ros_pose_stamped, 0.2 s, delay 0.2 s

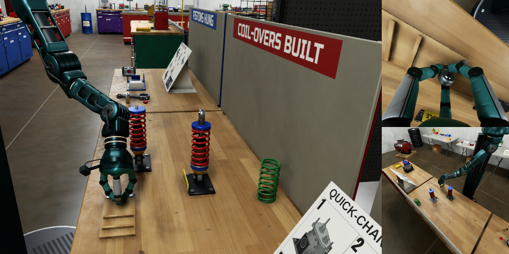R 138 -508 24, 0 0 -100, 50 87 0, 14, tips 0 -14 152, 14 8 152, -14 8 152. Base. Camera -209 -1233 566, 60 71 -38, 77 -64 3
pose: {position: {x: 0.1382, y: -0.5078, z: 0.0238}, orientation: {x: -0.258, y: -0.966, z: 0.001, w: 0.001}}
gripper: {position: 0.0140}
thumb: {thumb_x: 0.0000, thumb_y: -0.0142, thumb_z: 0.1521}
index: {index_x: 0.0138, index_y: 0.0080, index_z: 0.1520}
middle: {middle_x: -0.0136, middle_y: 0.0078, middle_z: 0.1524}
base: {forward: 0.0000, left: 0.0000, turn_left: 0.000}

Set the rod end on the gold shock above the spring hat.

pose: {position: {x: 0.1466, y: -0.5015, z: 0.0706}, orientation: {x: -0.241, y: -0.970, z: 0.013, w: -0.005}}
gripper: {position: 0.0000}
thumb: {thumb_x: 0.0000, thumb_y: -0.0060, thumb_z: 0.1483}
index: {index_x: 0.0035, index_y: 0.0026, index_z: 0.1465}
middle: {middle_x: -0.0016, middle_y: 0.0009, middle_z: 0.1456}
base: {forward: 0.0001, left: 0.0000, turn_left: 0.000}
